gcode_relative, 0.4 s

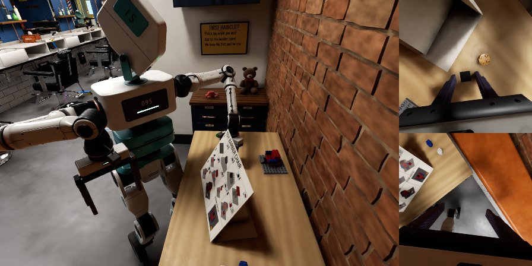R 420 -260 318, 0 0 -100, 0 -100 0, 128. L 261 386 16, 1 -10 -100, -99 -14 1, 58. Base. Camera 944 -321 819, -68 50 -53, 62 79 -5

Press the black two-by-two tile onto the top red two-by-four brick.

T2 G91 G1 X-0.4 Y-0.4 Z-1.2 A0.0 B0.0 C0.0 S18.4
